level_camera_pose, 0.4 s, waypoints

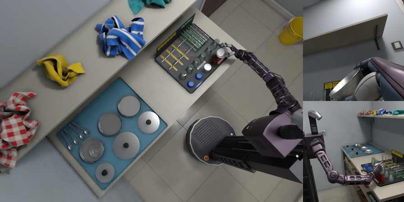R 508 1155 607, -95 23 -19, -30 -68 67, 67, tips 18 4 105, 18 90 104, 2 76 106, -11 90 102, -24 88 86. Base. Camera 1290, 0 98 21, 100 0 0
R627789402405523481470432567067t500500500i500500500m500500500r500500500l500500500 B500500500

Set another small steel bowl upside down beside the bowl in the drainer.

R618786394410540482456415528052t499518499i500499500m501486498
